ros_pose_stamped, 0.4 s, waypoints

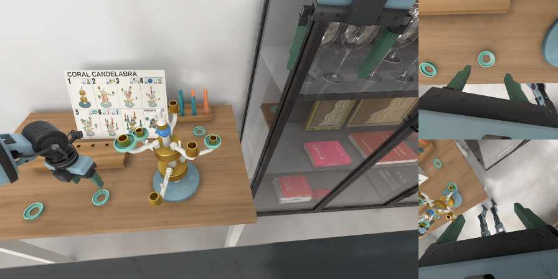R 430 -240 502, 0 -1 -100, -33 -94 1, 110. L 456 359 121, -1 0 -100, -26 -96 0, 75. Base. Camera 130 -6 668, 65 -5 -75, -8 -100 0
right_pose: {position: {x: 0.4300, y: -0.2403, z: 0.5020}, orientation: {x: 0.986, y: -0.167, z: 0.001, w: 0.004}}
right_gripper: {position: 0.1100}
left_pose: {position: {x: 0.4558, y: 0.3592, z: 0.1213}, orientation: {x: 0.991, y: -0.132, z: -0.005, w: 0.001}}
left_gripper: {position: 0.0747}
base: {forward: 0.0000, left: 0.0000, turn_left: 0.000}

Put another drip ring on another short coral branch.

right_pose: {position: {x: 0.4301, y: -0.2404, z: 0.5018}, orientation: {x: 0.986, y: -0.167, z: 0.000, w: 0.004}}
left_pose: {position: {x: 0.4532, y: 0.3706, z: 0.0379}, orientation: {x: 0.991, y: -0.132, z: -0.003, w: -0.001}}
base: {forward: 0.0000, left: 0.0001, turn_left: 0.000}
